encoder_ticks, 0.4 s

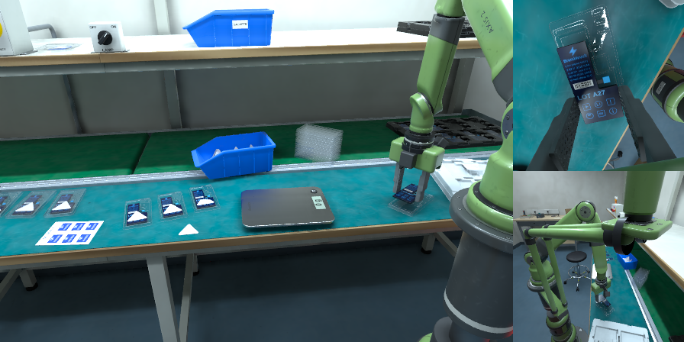R joints 49 47 126 -2 8 50, 206 -241 33, 0 0 -100, -98 19 0, 48. Camera 23 581 490, 57 -69 -45, -78 -63 -2
2610,2586,3486,2020,2134,2620,48

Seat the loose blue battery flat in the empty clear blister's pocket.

2618,2611,3470,2026,2123,2599,45
